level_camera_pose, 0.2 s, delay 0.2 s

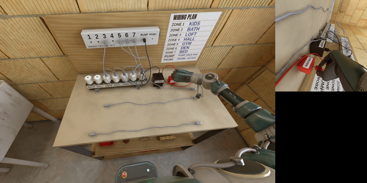R 253 503 533, -11 47 88, -99 -5 -10, 3, tips 15 33 125, 16 58 127, 7 45 65, -10 42 58, -22 41 53. Base. Head -9 52. Camera 583, 0 79 61, 100 0 0
R563626383489547588401495490003t500500500i500500500m500500500r500500500l500500500 B500500500 E500500

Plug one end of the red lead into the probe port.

R564627383489547588401495490000t502511497i502488496m500500499l501500500
